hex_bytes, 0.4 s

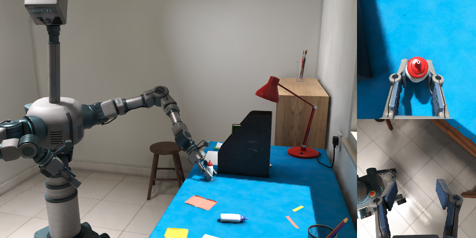R -409 541 1198, 56 76 34, 51 0 -86, 69. L 140 662 1507, 59 69 -42, -60 1 -80, 27. Base. Camera 693, -1 25 97, 100 2 0

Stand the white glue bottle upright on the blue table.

8008008008008008004917F080081D800800800C2C800800800
